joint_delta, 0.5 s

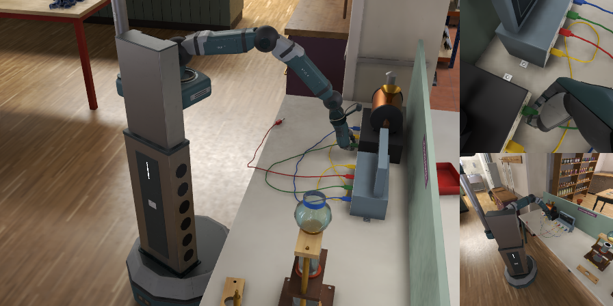R joints 58 73 65 23 113, 452 -580 825, 72 -11 -68, -68 -30 -67, 6, tips 16 31 124, 16 60 126, 7 45 62. Torso joints 732. Base. Camera -1240 -1388 1970, 63 55 -54, 65 -76 -2

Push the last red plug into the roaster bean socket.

R515432613439450511t500493500i500509500m500499509 B500500500
